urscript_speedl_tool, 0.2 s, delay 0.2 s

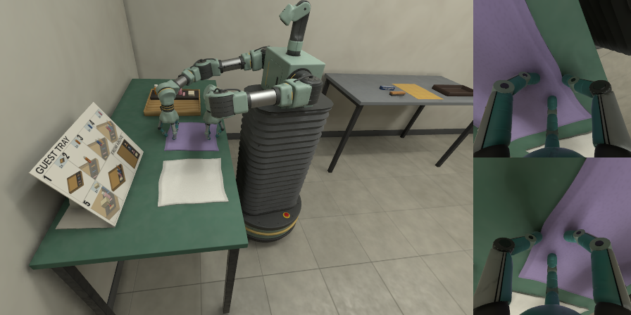R -301 698 1010, 0 100 0, 100 0 9, 42, tips 0 -27 147, 26 15 147, -26 15 147. L -85 698 1030, -1 100 0, 100 1 9, 42, tips 0 27 147, 27 -15 147, -25 -14 147. Base. Camera 715, 5 64 77, 100 -7 0

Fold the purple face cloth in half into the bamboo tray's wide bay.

speedl(in_tool([0.000, 0.000, 0.000, 0.00, 0.00, 0.00]), a=5) # right
rq_move(193) # right
set_thumb([0.000, 0.015, 0.000]) # right
set_index([0.008, 0.005, -0.001]) # right
set_middle([-0.016, 0.006, -0.002]) # right
speedl(in_tool([0.000, 0.000, 0.000, 0.00, 0.00, 0.00]), a=5) # left
rq_move(217) # left
set_thumb([0.000, -0.016, 0.000]) # left
set_index([0.014, -0.006, 0.002]) # left
set_middle([0.011, 0.006, 0.001]) # left
set_base([0.000, 0.000, 0.00])
